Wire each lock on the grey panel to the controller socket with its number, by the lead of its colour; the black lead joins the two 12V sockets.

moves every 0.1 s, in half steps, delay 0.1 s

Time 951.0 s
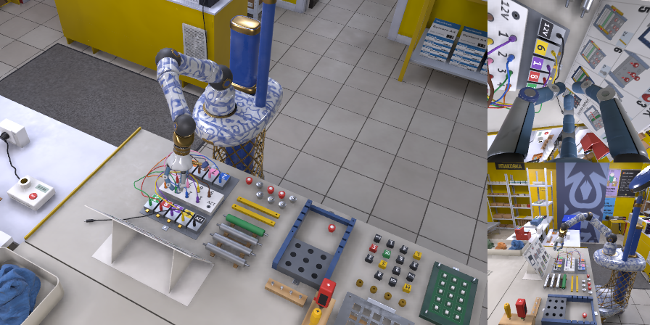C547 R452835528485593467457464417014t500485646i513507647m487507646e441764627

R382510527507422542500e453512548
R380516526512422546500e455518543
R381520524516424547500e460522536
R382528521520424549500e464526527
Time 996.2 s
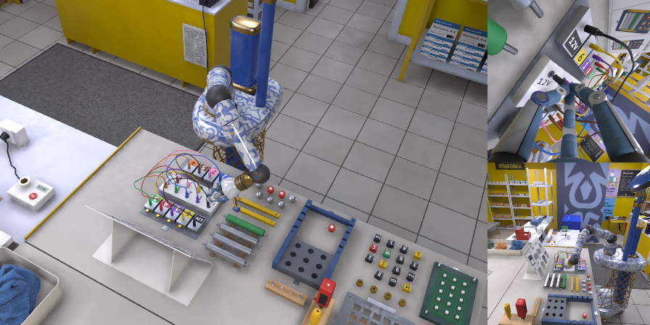C547 R487868541426567507435426517000t500495648i507504649m495505649e493782593

hold
hold
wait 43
R500502500
hold
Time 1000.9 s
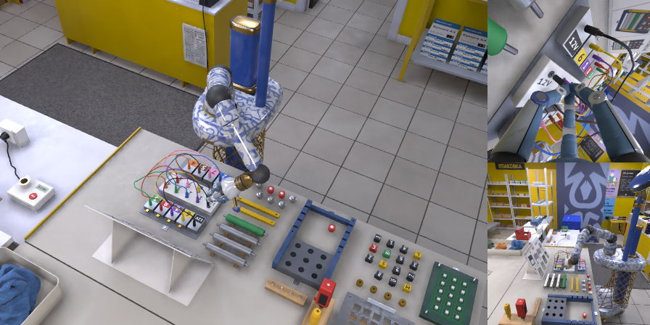C547 R487868541426567507435426517000t500495648i507504649m495505649e493782593

hold
R500502500
hold
hold
R500500500
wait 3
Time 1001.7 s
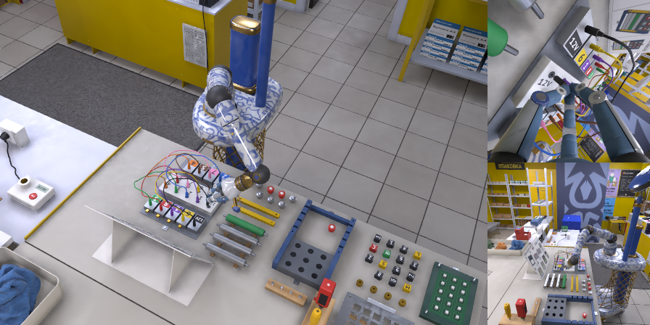C547 R487868541426567507435426517000t500495648i507504649m495505649e493782592

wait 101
R497498501
R500496500
R501496498
R503496497
hold
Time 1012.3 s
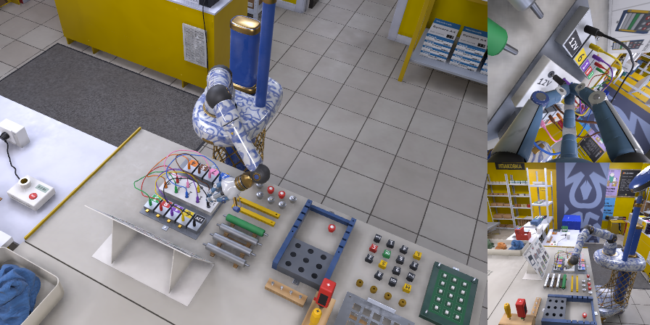C547 R488868541426567507435426517000t500495648i507504649m495505649e493782593

hold
hold
hold
hold
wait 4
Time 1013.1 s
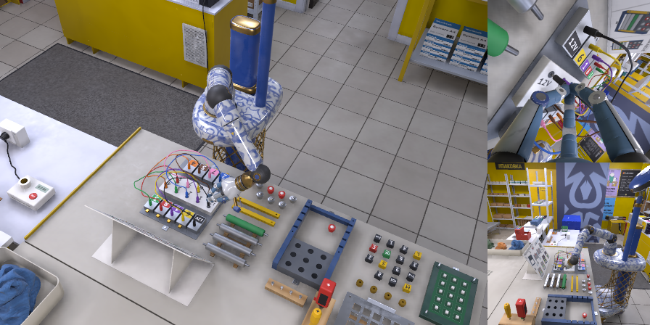C547 R488868541426567507435426517000t500495648i507504649m495505649e493782593

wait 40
R498500499
R498502499
hold
R500502500
R500502500
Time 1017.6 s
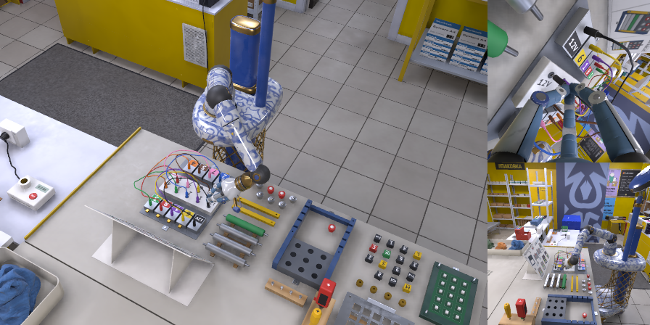C547 R488868541426567507435426517000t500495648i507504649m495505649e493782592

R499502502
R499502502
R500504500
hold
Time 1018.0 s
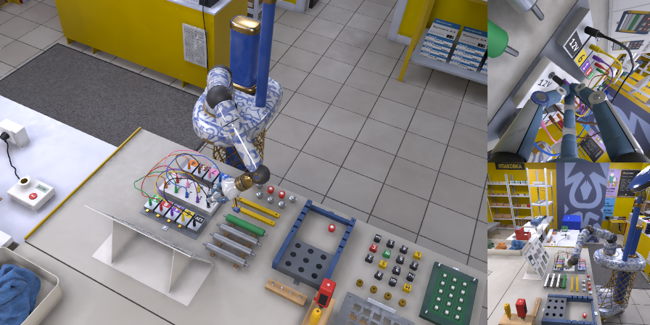C547 R487869541426567507435426517000t500495648i507504649m495505649e493783592

R500504500
R500500500
hold
hold
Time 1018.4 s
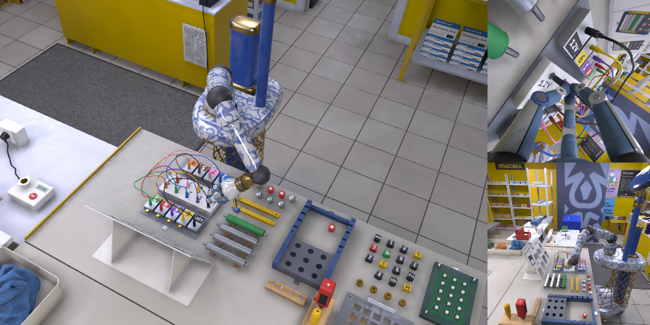C547 R487869541426567507435426517000t500495648i507504649m495505649e493783592

R499500502
hold
hold
hold
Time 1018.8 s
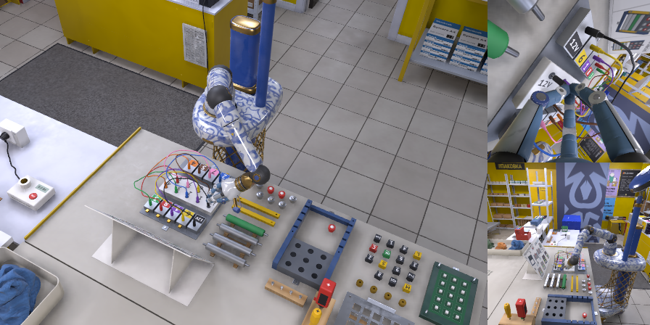C547 R487869541426567507435426517000t500495648i506504649m495505649e493783592

hold
R500500500
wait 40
R502500501
R502502501498500499500
R504504501499500497500
R501504503498500493500
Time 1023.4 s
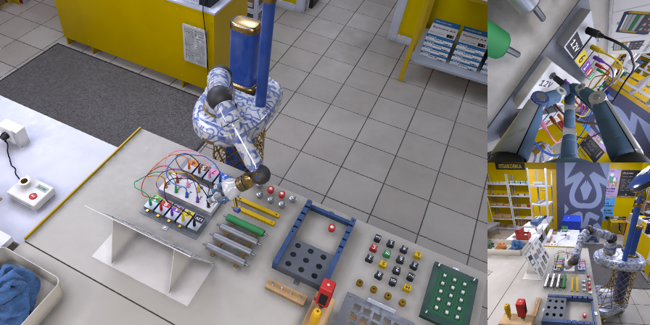C547 R488869541426567506434427517000t500495648i506504649m495505649e493782592

R501504503499500491500
R500504500499500491500
R500508500498500493500
R499508502500500496500
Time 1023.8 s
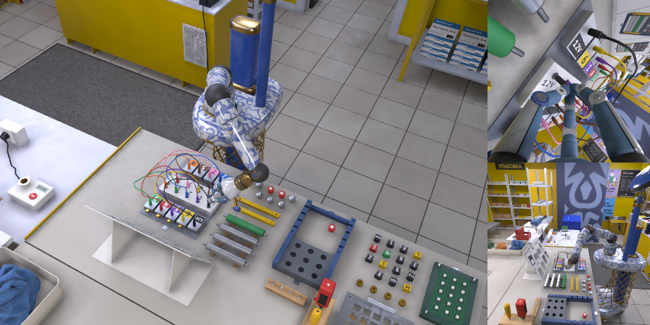C547 R488869541430571506431430518000t500495648i506504649m495505649e491781593

R499508502
hold
R500506500501500498500
R500506500
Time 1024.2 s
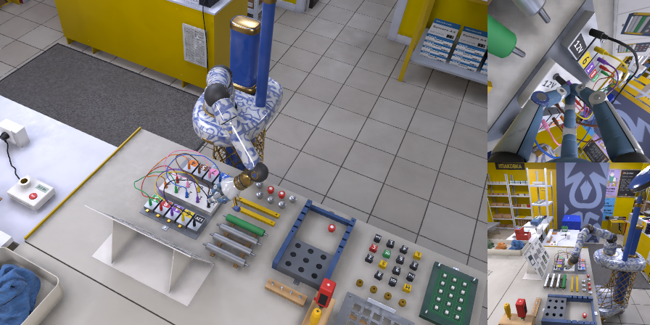C547 R488870541430572506430431518000t500496648i506505649m495506649e491781593

hold
hold
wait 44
R499508502t500515491i480487486m521485485
R499510502i479487485m521485484
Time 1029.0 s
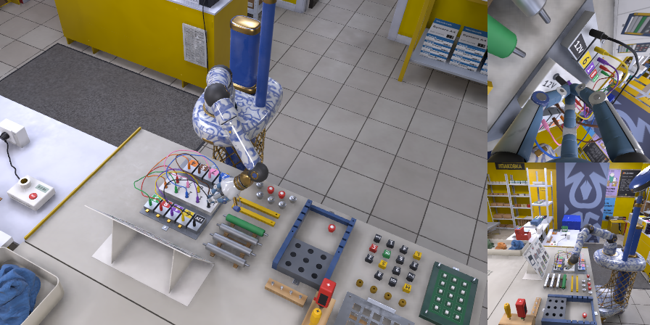C547 R488870541430572506430431518000t500496648i506505649m495506649e491781593

R500512500
Rt500515491
Rt500511494i484489490m516487489
R497508501t500507496i489492493m511490492
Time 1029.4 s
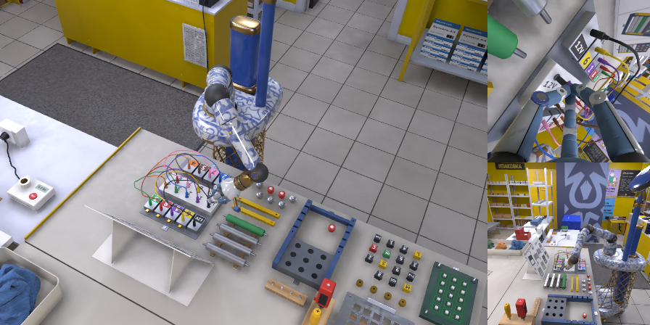C547 R489870541430572505430431518000t500496647i506505649m495506649e491781593

hold
hold
hold
hold
hold
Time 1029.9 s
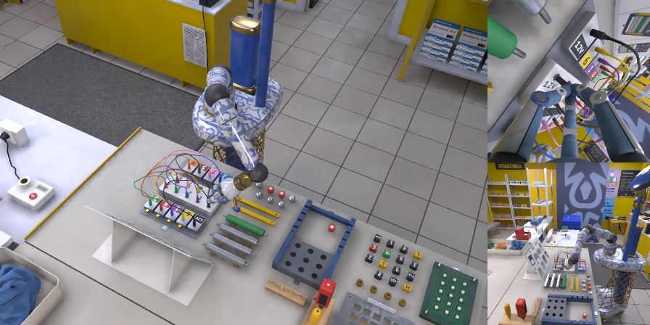C547 R488870541430572505430431518000t500496647i507506649m495507649e491781593

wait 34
Ri488491493
hold
hold
hold
hold
hold
hold
hold
hold
hold
hold
hold
hold
hold
hold
R500502500t500506497i490492494m510490494
R500498500t500501498i495495496m504494496
R495496502498500493500t500495499i501499497m498498497
R490494505499498487500t500494499i503501498m495500498
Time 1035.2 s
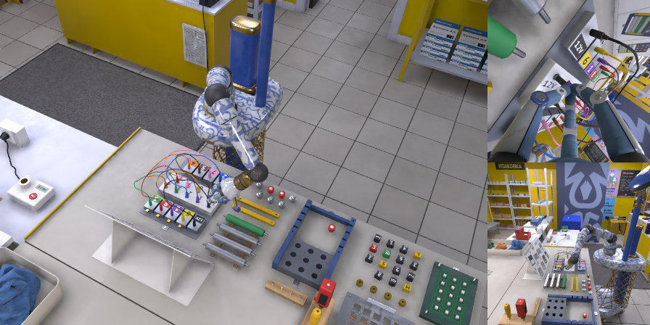C547 R488870541431572506430431518000t500494647i507505648m494506649e490780594

R488494504499498476500t500495500m496500498
R489498502500498468500m497501499
R491500501499498463500m499501500
R493502502497498463500
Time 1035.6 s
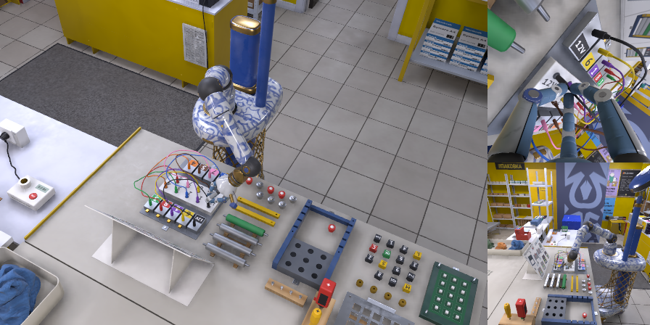C547 R487869542442582504420442517006t500489647i510506647m490505646e484775597

R493502502497500463500e433486523
R493504502499500463500
R491506501499498463500
R493506502497498464500
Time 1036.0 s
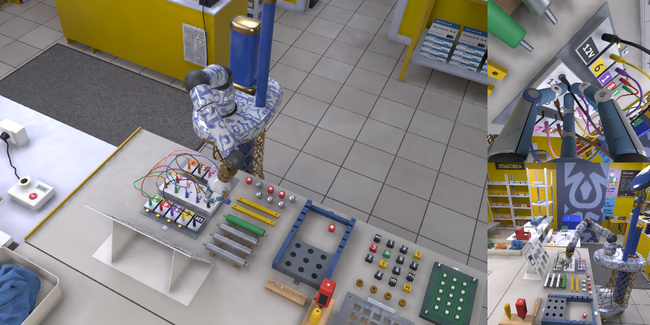C547 R486870542465594502408466517008t500488647i510506647m490506647e471772602

R493508502497500463500
R494510500499500465500
R496506499500500478500m500499500
R498502499499500491500i500499500
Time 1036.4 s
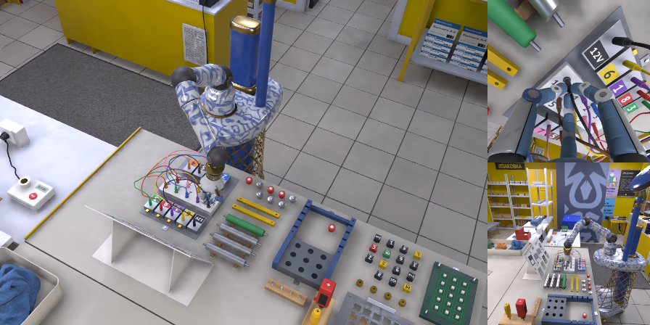C547 R485872542490599501402490517008t500488647i510506647m490506647e458772606

Rm501499500
R499502502
hold
Ri499500500
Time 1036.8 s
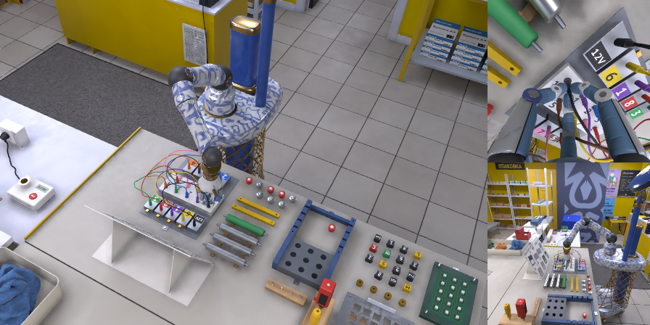C547 R485872542494600500402494517008t500488647i511506647m490506647e456773607

hold
hold
hold
R503502499t500506500
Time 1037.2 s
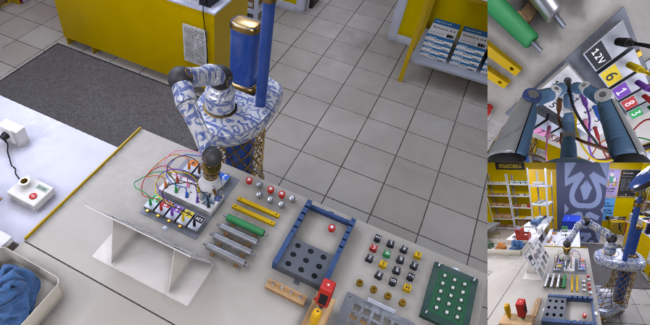C547 R485872542494600500402494517007t500488647i511506647m490506647e457773607

R505502498
R503504497t500501499i498499499m502499499
R500508500t500506496i490494495m510494495
R500512500
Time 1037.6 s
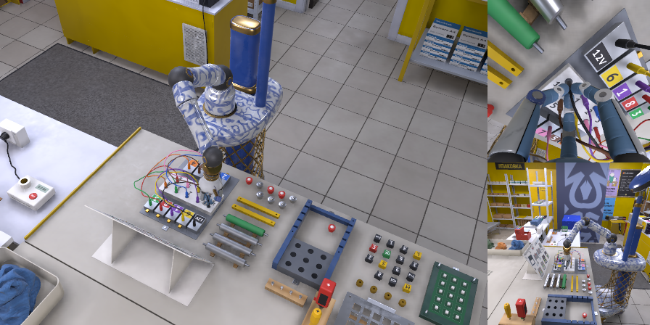C547 R486872542494600500402494517006t500491647i510507647m490506647e457773607

R500514500
R500518500
R498520499e491516494
R498522499e491516494
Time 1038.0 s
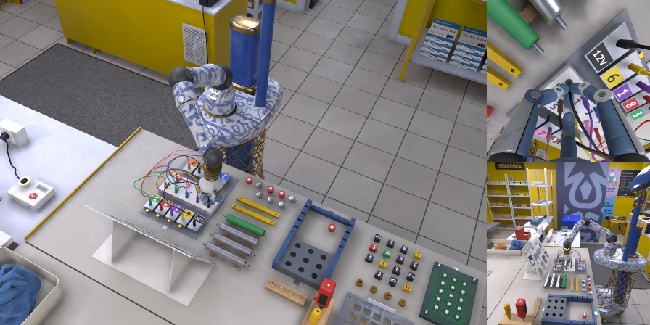C547 R486873542494600500402494517004t500491646i510505647m491505646e457773606

R500518500
R500518500
hold
hold
R500510500t500505498i492496497m508496497
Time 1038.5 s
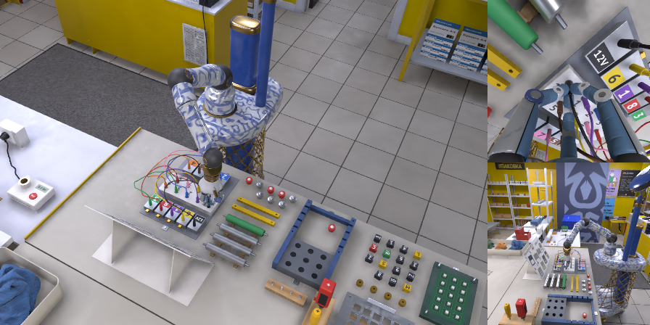C547 R486874542493600500402494517004t500492646i509505646m491505646e456774606

R500502500t500500499i497498498m503498498
R500498500t500495500i502501500m498501500
R501494498t500494500i503502500m496502500
R505478498t500494500i503502500
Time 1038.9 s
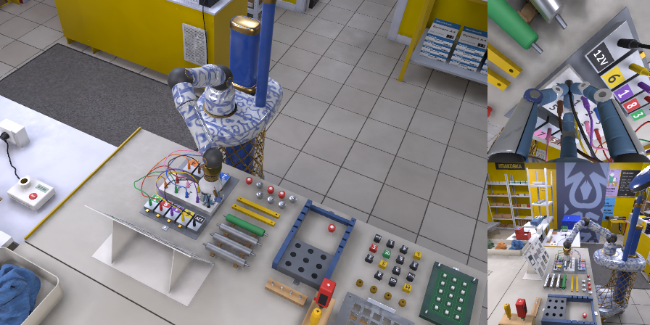C547 R486874542494600500402494517008t500489646i511506647m489506646e456774607

R511460498t500497500m497502500
R527442496m499501500
R542428493e521476506
R536408495e521470512
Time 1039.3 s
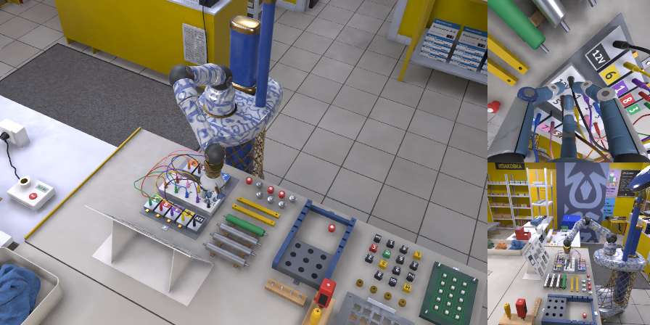C547 R489866541494600500402494517015t500485646i513507647m487508646e458770608

R522392498e518464520
R511378500e518460526
R504372500e518462526
R500376500e517466522
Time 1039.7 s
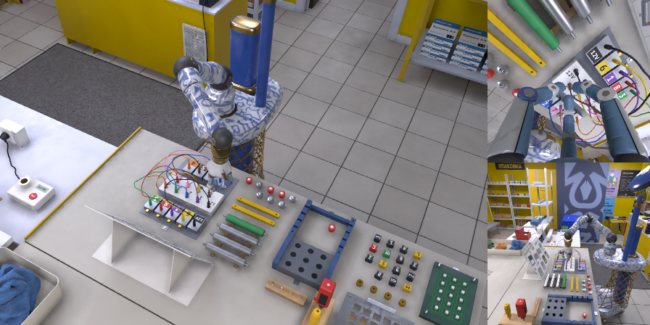C547 R494841540494600500402494516015t500484646i513507647m487508646e463761613

R500384500e519472516
R500406500e518482509
R498434499
R498466499
